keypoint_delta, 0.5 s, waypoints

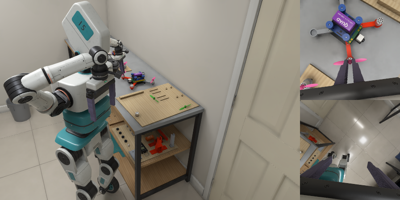R -187 618 863, 0 100 0, -46 0 -89, 128. L -211 947 1913, 16 99 -5, -31 0 -95, 15. Base. Camera 1020, 2 54 84, 100 -3 0

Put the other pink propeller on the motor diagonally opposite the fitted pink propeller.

R500500501 L500518500505500514495500486 B500500500
